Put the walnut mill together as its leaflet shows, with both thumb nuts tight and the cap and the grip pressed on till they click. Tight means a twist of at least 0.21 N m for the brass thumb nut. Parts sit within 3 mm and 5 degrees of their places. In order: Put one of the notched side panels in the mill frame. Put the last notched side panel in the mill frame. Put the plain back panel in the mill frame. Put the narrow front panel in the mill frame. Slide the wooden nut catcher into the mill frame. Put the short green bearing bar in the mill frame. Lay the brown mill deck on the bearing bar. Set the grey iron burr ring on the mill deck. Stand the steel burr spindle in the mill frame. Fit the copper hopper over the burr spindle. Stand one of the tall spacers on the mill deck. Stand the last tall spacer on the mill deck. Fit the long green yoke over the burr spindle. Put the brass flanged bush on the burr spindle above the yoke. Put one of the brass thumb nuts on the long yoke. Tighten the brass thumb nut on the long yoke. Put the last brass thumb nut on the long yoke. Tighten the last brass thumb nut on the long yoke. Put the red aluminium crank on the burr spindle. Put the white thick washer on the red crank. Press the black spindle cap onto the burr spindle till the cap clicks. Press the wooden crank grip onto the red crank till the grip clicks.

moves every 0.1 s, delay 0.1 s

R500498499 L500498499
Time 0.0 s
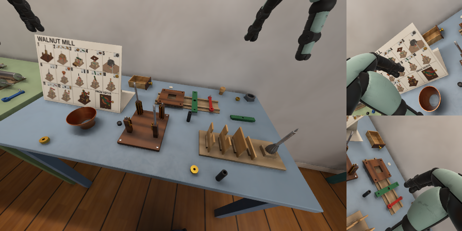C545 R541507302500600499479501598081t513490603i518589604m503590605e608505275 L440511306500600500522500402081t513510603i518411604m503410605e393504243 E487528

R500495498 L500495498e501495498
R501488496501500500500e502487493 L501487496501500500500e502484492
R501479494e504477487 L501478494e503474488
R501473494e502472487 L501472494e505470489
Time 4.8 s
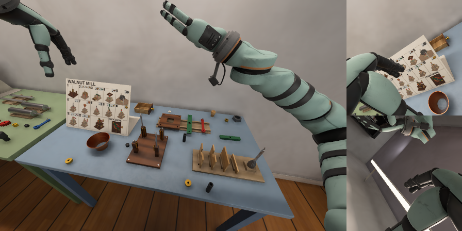C538 R506497343453474584425461446081t513490603i518589604m503590605e607547297 L436520322500600500522500402081t513510603i518411604m503410605e394505249 E487528

R508530528458511507500e492502506
R506538519459510503500e492501506
R504542509461509499500e492501506
R503543500464507495500e492501506
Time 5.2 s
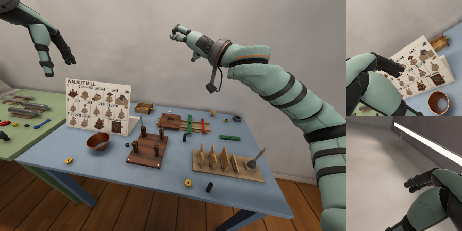C538 R511512356468528591427431496081t513490603i518589604m503590605e604548299 L436519322500600500522500402081t513510603i518411604m503410605e394505248 E487528

R503543493466505493500e493500505
R507547489465505493500e496502503
R512549487465507494500e499506501
R515549485466508495500e500509500
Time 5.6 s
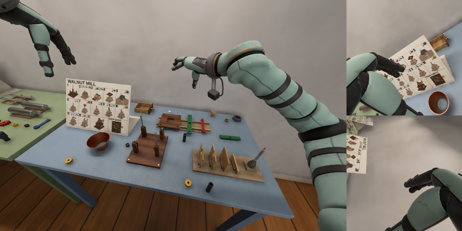C538 R514538353481578560424450541081t513490603i518589604m503590605e602549301 L436520322500600500522500402081t513510603i518411604m503410605e394505248 E487528

R516544483469509495500e500510500
R516537482473508495500e500509500
R515530483477507495500e500508500
R513522485482505495500e499506500
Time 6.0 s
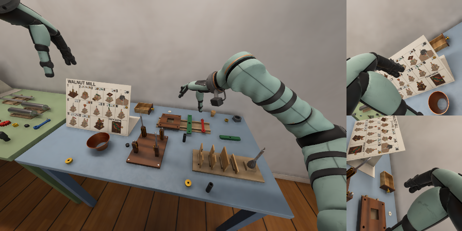C538 R521558345492597522428480566081t513490603i518589604m503590605e603553300 L436519322500600500522500402081t513510603i518411604m503410605e394505248 E487528

R510516486486504495500e499504500
R508512489489503496500e498503501
R505508492493502497500e499503501
R503503496496501498500e499502501
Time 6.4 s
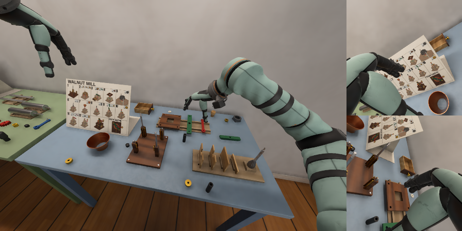C538 R526565339499600502431498573081t513490603i518589604m503590605e604556299 L436520322500600500522500402081t513510603i518411604m503410605e394505249 E487528

hold
hold
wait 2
R500498498
R500497498
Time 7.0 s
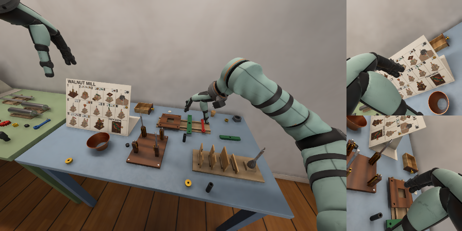C538 R526566339500600500432500573081t513490603i518589604m503590605e604556299 L436520322500600500522500402081t513510603i518411604m503410605e394505249 E487528

R499497498
hold
hold
hold
E507508
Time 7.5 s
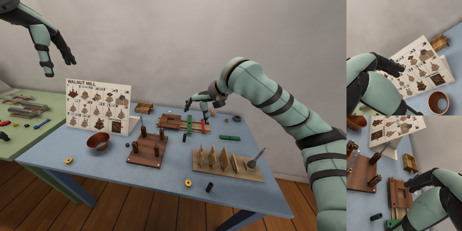C538 R526566338500600500432500573081t513490603i518589604m503590605e604555300 L436520322500600500522500402081t513510603i518411604m503410605e394505248 E487528

E524528
E543551
E551561
E541548
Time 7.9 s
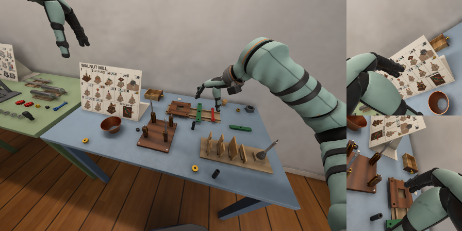C546 R538563336500600500440500580081t513490603i518589604m503590605e611553289 L447517330500600500511500401081t513510603i518411604m503410605e397502262 E494535

hold
hold
hold
hold
